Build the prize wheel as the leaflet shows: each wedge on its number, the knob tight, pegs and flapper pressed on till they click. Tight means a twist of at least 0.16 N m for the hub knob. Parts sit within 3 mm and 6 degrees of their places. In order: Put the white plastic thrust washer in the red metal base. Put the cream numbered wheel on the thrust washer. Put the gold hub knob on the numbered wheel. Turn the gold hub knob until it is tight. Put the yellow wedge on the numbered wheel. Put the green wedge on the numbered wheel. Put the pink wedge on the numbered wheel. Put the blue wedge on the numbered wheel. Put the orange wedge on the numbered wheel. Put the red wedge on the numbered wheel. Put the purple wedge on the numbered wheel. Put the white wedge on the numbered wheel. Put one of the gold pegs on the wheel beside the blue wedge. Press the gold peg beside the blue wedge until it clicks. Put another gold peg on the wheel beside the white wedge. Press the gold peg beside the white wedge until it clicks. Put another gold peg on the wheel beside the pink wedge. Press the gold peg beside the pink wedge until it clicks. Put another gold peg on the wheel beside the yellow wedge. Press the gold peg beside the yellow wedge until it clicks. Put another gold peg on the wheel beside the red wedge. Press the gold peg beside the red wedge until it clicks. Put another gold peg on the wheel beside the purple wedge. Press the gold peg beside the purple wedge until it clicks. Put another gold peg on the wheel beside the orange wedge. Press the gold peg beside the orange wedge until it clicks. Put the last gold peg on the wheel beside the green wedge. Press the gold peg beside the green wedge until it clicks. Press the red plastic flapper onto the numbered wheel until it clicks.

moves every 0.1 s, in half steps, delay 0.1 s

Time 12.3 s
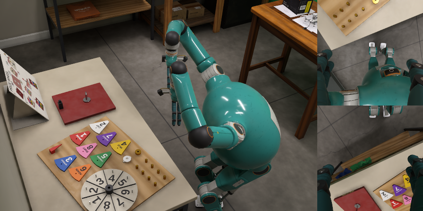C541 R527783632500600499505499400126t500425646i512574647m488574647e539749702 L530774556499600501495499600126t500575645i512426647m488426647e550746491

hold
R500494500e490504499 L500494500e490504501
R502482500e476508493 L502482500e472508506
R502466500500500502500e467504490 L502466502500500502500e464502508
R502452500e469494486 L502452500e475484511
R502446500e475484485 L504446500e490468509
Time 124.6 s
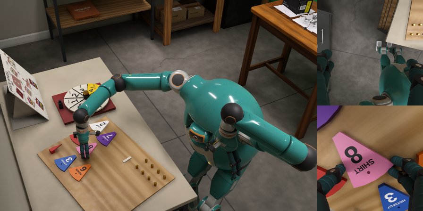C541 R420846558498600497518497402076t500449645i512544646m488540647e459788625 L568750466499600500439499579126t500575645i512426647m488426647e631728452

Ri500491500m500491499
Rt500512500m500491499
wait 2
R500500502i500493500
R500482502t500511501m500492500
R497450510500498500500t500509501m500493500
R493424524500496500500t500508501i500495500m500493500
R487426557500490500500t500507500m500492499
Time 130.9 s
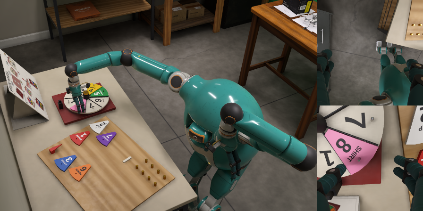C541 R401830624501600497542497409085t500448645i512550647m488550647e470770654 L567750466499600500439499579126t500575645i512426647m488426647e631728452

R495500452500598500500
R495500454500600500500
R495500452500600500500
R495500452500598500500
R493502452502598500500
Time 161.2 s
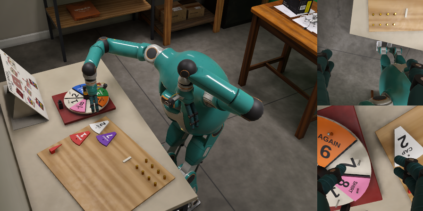C541 R422829624502600497526497403086t500448645i512550647m488551646e431782699 L535750526499600500439499579126t500575645i512426647m488426647e599728512

R461502378502506502500
R461502380502504502500
R461506382500504504500
R466518398500506504500
R474532421
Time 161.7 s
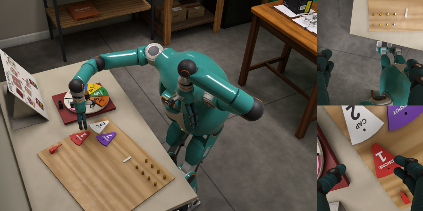C541 R411829589501600500521500402086t500448645i512550647m488551646e428787657 L535750526499600500439499579126t500575645i512426647m488426647e599728512

R483536455500502502500
R491532482498502502500
R496520498498502502500
R498508502
hold
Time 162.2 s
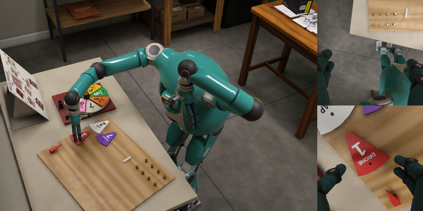C541 R408836580500600500518500402086t500448645i512550647m488551646e429789651 L535750526499600500439499579126t500575645i512426647m488426647e599728511

hold
hold
R498506500
R498514502498500500500
R500526502
R500534502498500502500e501510510
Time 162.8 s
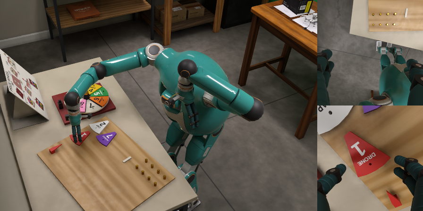C541 R408838580500600499518499402086t500448645i512550647m488551646e429790652 L535750526499600500439499579126t500575645i512426647m488426647e599728511

R500540500498500502500
R498536500
R500530500
R500518500
hold
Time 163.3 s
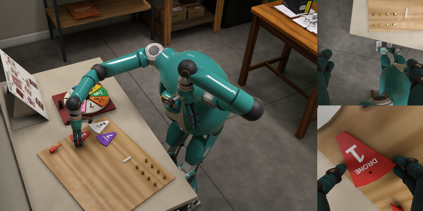C541 R408846580499600498518498402085t500448645i512550646m488551646e430793653 L536750526499600500439499579126t500575645i512426647m488426647e599728512

R500514500
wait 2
R500514502t500507500i500495500m500495500
Ri500494500
Rm500495500
Rm500494501
Ri500494501
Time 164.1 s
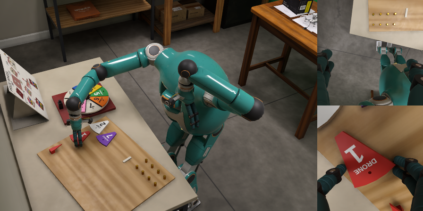C541 R408846580499600497518498402082t500449645i512549646m488548646e430794653 L536750526499600500439499579126t500575645i512426647m488426647e599728511

Ri500494501
Rt500500501i500494501m500495500
hold
Rm500495500
Rm500495500
Rm500495500
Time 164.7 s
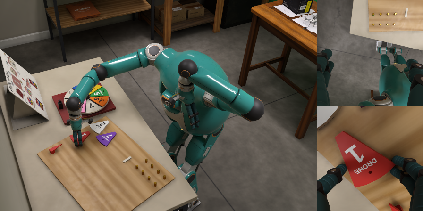C541 R408846580499600497519498402078t500450645i512546646m488543647e430793653 L536750526499600500439499579126t500575645i512426647m488426647e599728512

Rm500495500
Rt500504500i500498500m500499500
Rt500508500i500495500m500497500
Rt500511500i500492500m500494500
Ri500491500m500493500
Rt500511500i500490500m500491500
hold
Rm500491500
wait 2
R500504504i500493500m500492500
R500488504t500509500m500493500
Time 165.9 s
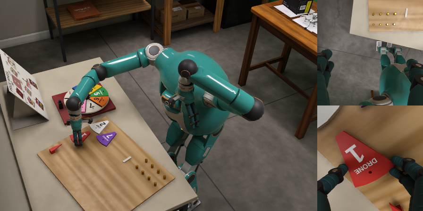C541 R408846580499600497518498402075t500452645i512545646m488542646e430793653 L536750526499600500439499579126t500575645i512426647m488426647e599728512

R498458508t500508500i500494500
R495428516500502500500t500506500i500495500
R486428543500506500500
R478442569500508500500
R471466588500510498500
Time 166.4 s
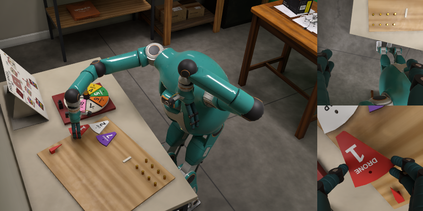C541 R407834585498600498516498401074t500452645i512544646m488542647e428788657 L536750526499600500439499579126t500575645i512426647m488426647e599728512

R469482594500510498500
R467496598502510500500
R467500598502510500500
R469502598500510500500e507482584
R469500598500510500500
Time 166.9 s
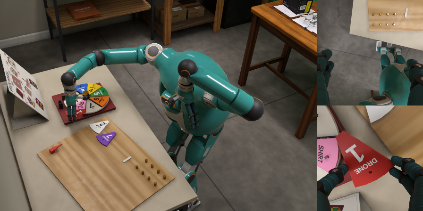C541 R397829612498600498506498400074t500452645i512544646m488542647e427784684 L535750526499600500439499579126t500575645i512426647m488426647e599728512

R467500598500510498500
R469500596500510498500
R471502592502510500500
R474502580502510500500
R481506555
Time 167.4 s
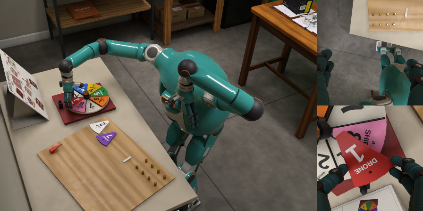C541 R390829636498600498498498400074t500452645i512544646m488542647e431780699 L535750526499600500439499579126t500575645i512426647m488426647e599728512

R490510531500504500500
R497508512
R498502504
hold
hold
R500508498
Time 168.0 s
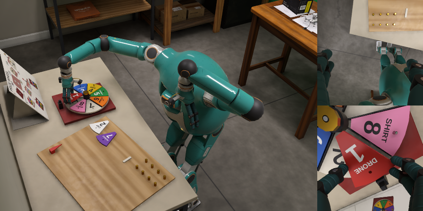C541 R387830644499600498494498400074t500452645i512544646m488542647e433778704 L535750526499600500439499579126t500575645i512426647m488426647e599728512

R500514496498500500500
R500520498
R500520500
R500518500500498500500
R500516500
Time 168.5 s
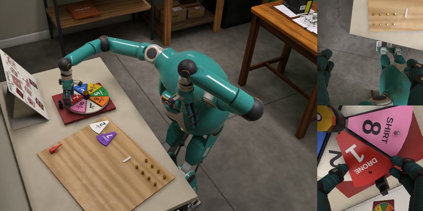C541 R387834644499600497494497400074t500452645i512544646m488542647e433780705 L535750526499600500439499579126t500575645i512426647m488426647e599728512

hold
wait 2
R500500500t500503500i500498500m500497500
Rt500499500i500500501m500500501
Rt500499500i500502500m500502500
Rt500497500i500503500m500503500
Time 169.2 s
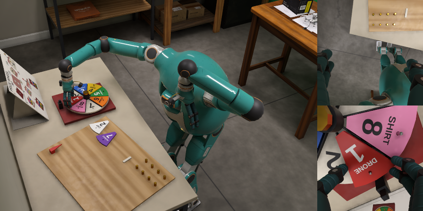C541 R387836644498600497495497400076t500451645i512545647m488543647e433781705 L535750526499600500439499579126t500575645i512426647m488426647e599728512

Rt500496500i500504500m500504500
Rt500497500i500505500m500506500
Rt500499500
hold
hold
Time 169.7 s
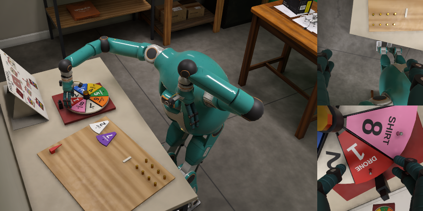C541 R387836643498600497495497400085t500448645i512550647m488550647e433781705 L535750526499600500439499579126t500575645i512426647m488426647e599728512

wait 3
R500488500
R504474496
R517464479
R538466456500498500500
R560478431500496500500
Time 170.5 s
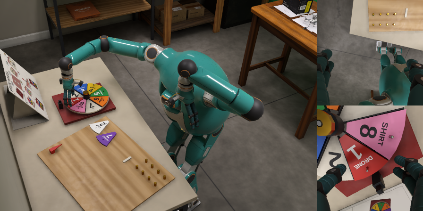C541 R390830641498600497495497400085t500448645i512550647m488550647e433779704 L535750526499600500439499579126t500575645i512426647m488426647e599728512

R575492412500494500500e484510457
R581500403502492500500
R585500403502490500500
R585500403500490498500
R585500403500490498500
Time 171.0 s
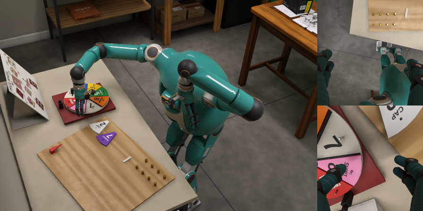C541 R411829617498600498502498400085t500448645i512550647m488550647e429783691 L535750526499600500439499579126t500575645i512426647m488426647e599728511

R583500403500490500500e489502412
R583500403500490500500e493492408
R583500403500490498500e497492404
R583506407502490498500e503492404
R572518420500490498500e509500413
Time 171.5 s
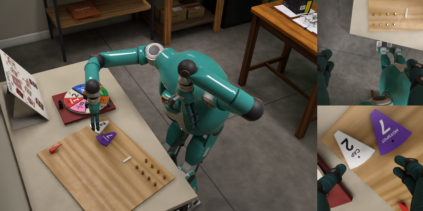C541 R435829588499600500512500401085t500448645i512550647m488550647e427784662 L535750526499600500439499579126t500575645i512426647m488426647e599728511

R555530437500490500500
R532536464
R511528487500496500500
R502518500
R500506500
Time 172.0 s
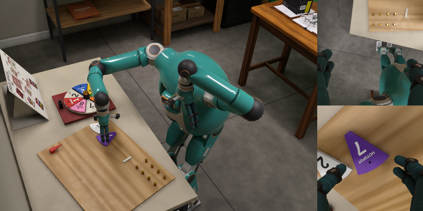C541 R443836580499600500518501402085t500448645i512550647m488550647e429787652 L535750526499600500439499579126t500575645i512426647m488426647e599728512

hold
hold
R500506502498500498500
R500514502496500498500
R500526502496498500500
R500534502
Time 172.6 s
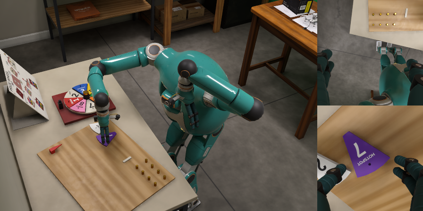C541 R443839580500600498518498402085t500448645i512550647m488550647e429789654 L535750526499600500439499579126t500575645i512426647m488426647e599728512

R500540502498500500500
R500538500
R502528500
R500518500
Rt500501500
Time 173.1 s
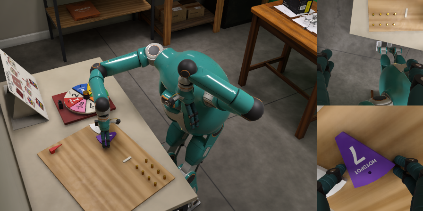C541 R443846580500600497518497402086t500447645i512550647m488550647e429793655 L536750526499600500439499579126t500575645i512426647m488426647e599728512

R500514502
Rm500501500
Rt500502501
Rt500507501i500496500m500497500
Ri500495500m500496500
hold
Ri500495500m500495500
Ri500494500m500495500
Rm500495500
Rt500502500i500494500m500495500
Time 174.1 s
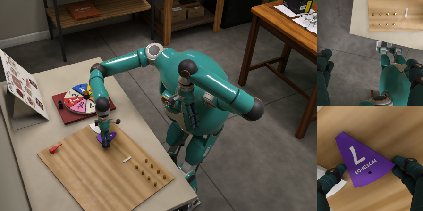C541 R443846580499600498518498402083t500448645i512547646m488548646e430793654 L536750526499600500439499579126t500575645i512426647m488426647e599728512

Ri500494500m500495500
Rm500495500
Ri500494501m500495501
Rm500494501
Ri500494501
Rm500495500
Rm500501500
Rm500501500
hold
Rt500508501i500497500m500497500
Rt500512501i500495500m500495500
Rt500515500i500492499m500492499
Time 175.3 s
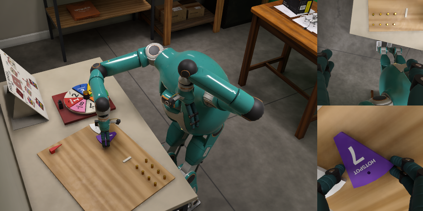C541 R443846579500600497518497402080t500446645i512543647m488543647e429793655 L536750526499600500439499579126t500575645i512426647m488426647e599728512

Rt500514500
Rt500513500m500492499
Rt500513500i500493500m500492500
hold
R500512500
R500502500t500512500i500494500m500494500
R500484502500498500500t500511500i500495500
R496452508500492500500
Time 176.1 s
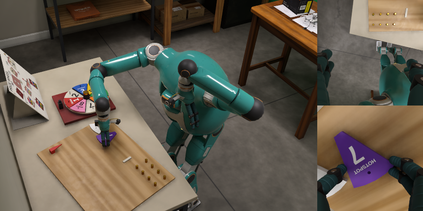C541 R443846580500600498518498402074t500451645i512541646m488541647e429793655 L535750526499600500439499579126t500575645i512426647m488426647e599728511

R491426521498484500500t500509500
R481428549498466500500t500508500
R470446576500450500500
R461468592502440500500
R460484600502436500500
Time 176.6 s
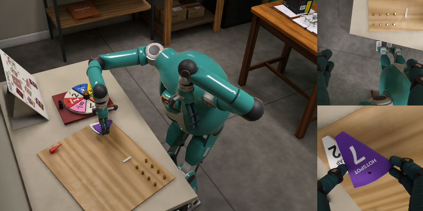C541 R438830592500600496547497412074t500451645i512542646m488542647e426783670 L536750526499600500439499579126t500575645i512426647m488426647e599728512

R460496602502436500500
R460500602502434500500e514468607
R458500601502434500500e522462605
R458500601500436500500
R463502594502436500500
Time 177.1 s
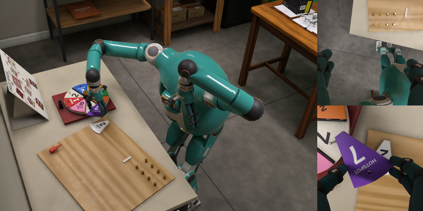C541 R427829620501600497589498454074t500451645i512542646m488542647e431774699 L535750526499600500439499579126t500575645i512426647m488426647e599727512

R467504584502440502500
R475506557502452502500
R486510533502468500500
R495508512
R498502504500496500500
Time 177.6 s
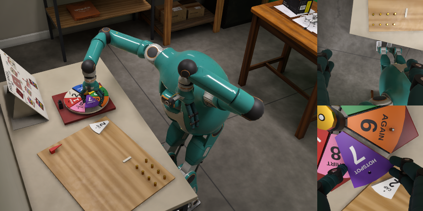C541 R421830635501600498600499493074t500451645i512542646m488542647e436769710 L536750526499600500439499579126t500575645i512426647m488426647e599727512

hold
hold
R502506500
R502510500
R502514500500500498500
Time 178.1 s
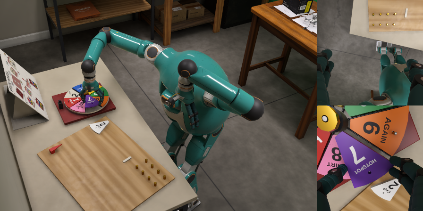C541 R421831636501600498600499495074t500451645i512542646m488542647e436769710 L535750526499600500439499579126t500575645i512426647m488426647e599727512

R502514500502498498500
R500516500
R500516500
R500514500
R500512500
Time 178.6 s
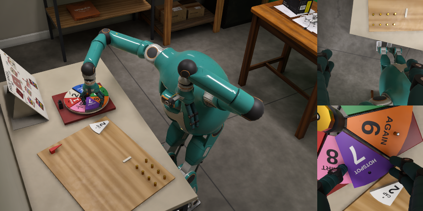C541 R421835636502600499600498496074t500451645i512542646m488542647e436771710 L535750526499600500439499579126t500575645i512426647m488426647e599727512

hold
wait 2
Rt500504500i500497500m500497500
Rt500500501i500499500m500499500
Rt500498500i500502500m500502500
Rt500497500i500503500m500503500
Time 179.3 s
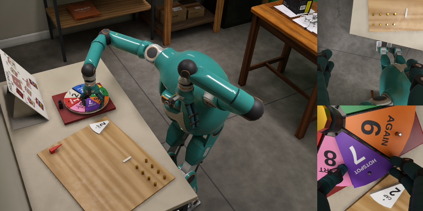C541 R421836636502600499600498496075t500450645i512542646m488542647e436772710 L535750526499600500439499579126t500575645i512426647m488426647e599727512

Rt500497500i500505500m500504500
Rt500497500i500508500m500507500
Rt500499500
Rt500501500i500504500
Rt500502500
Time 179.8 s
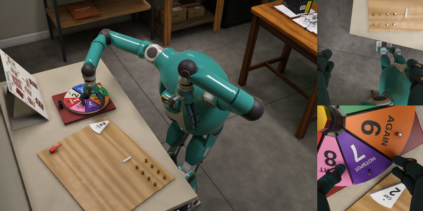C541 R421836636502600499600498496086t500447645i512550646m488549647e436772710 L535750526499600500439499579126t500575645i512426647m488426647e599727512

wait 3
R500490500
R502478496500502500500
R507466480500510500500
R512464459500524500500
R520476429500552500500
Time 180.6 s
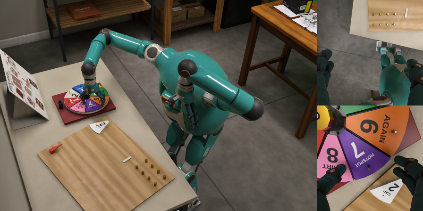C541 R422831633502600499599498490085t500448645i512550646m488550647e434771706 L535750526499600500439499579126t500575645i512426647m488426647e599727512

R527492404500578500500
R532502394502592500500e466534398
R532506398502596502500
R527518412502596502500
R520532433500594502500
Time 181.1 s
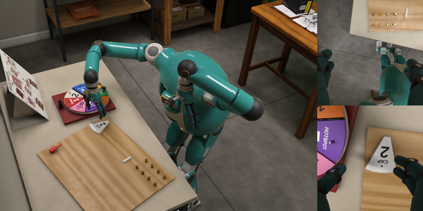C541 R429830608501600499566499425085t500448645i512550646m488550647e427780681 L535750525499600500439499579126t500575645i512426647m488426647e599727512

R512534463500578502500
R505528488500558502500
R500516498500532500500
hold
hold
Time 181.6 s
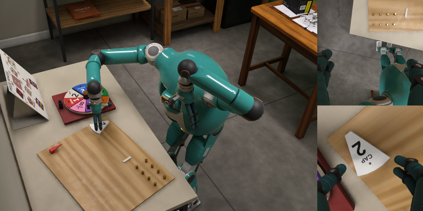C541 R431837601500600500518500402085t500448645i512550646m488550647e427785676 L535750526499600500439499579126t500575645i512426647m488426647e599727512

R500500500500500500500
hold
hold
R500506502498500500500
R500514502
R500524502498500502500
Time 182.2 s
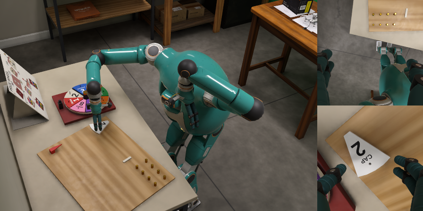C541 R431837601500600499518499402085t500448645i512550646m488550647e427785676 L535750526499600500439499579126t500575645i512426647m488426647e599727512

R502534502496500502500
R502538502
R500538500
R500528498
R500518500
